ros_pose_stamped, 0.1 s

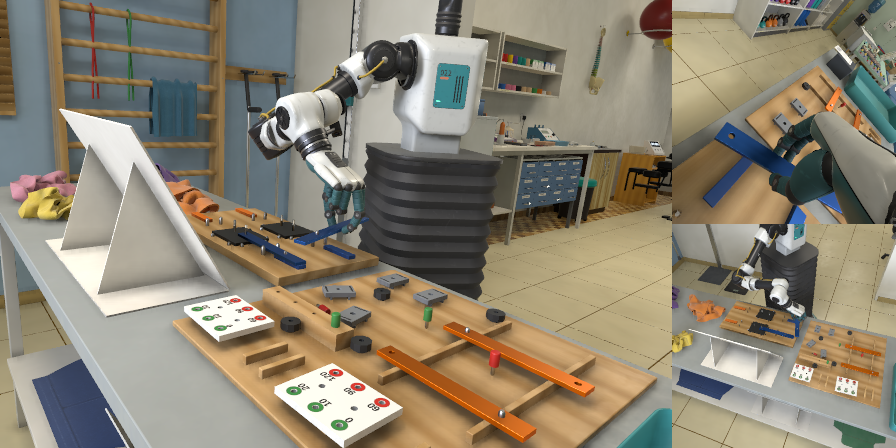R 434 -335 93, 0 0 -100, 70 71 0, 19, tips 15 29 124, 24 62 126, 6 63 125, -10 43 56, -22 42 51. Base. Camera 1314 -513 315, -95 18 -24, 17 98 7
pose: {position: {x: 0.4343, y: -0.3350, z: 0.0930}, orientation: {x: -0.378, y: -0.926, z: 0.001, w: 0.002}}
gripper: {position: 0.0186}
thumb: {thumb_x: 0.0146, thumb_y: 0.0289, thumb_z: 0.1244}
index: {index_x: 0.0239, index_y: 0.0621, index_z: 0.1256}
middle: {middle_x: 0.0057, middle_y: 0.0628, middle_z: 0.1253}
ring: {ring_x: -0.0105, ring_y: 0.0426, ring_z: 0.0558}
little: {little_x: -0.0221, little_y: 0.0420, little_z: 0.0510}
base: {forward: 0.0000, left: 0.0000, turn_left: 0.000}

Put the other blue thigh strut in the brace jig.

pose: {position: {x: 0.4185, y: -0.3399, z: 0.0934}, orientation: {x: -0.291, y: -0.957, z: 0.001, w: 0.002}}
gripper: {position: 0.0036}
thumb: {thumb_x: 0.0168, thumb_y: 0.0501, thumb_z: 0.1172}
index: {index_x: 0.0220, index_y: 0.0501, index_z: 0.1218}
middle: {middle_x: 0.0061, middle_y: 0.0543, middle_z: 0.1217}
ring: {ring_x: -0.0107, ring_y: 0.0428, ring_z: 0.0555}
little: {little_x: -0.0215, little_y: 0.0415, little_z: 0.0513}
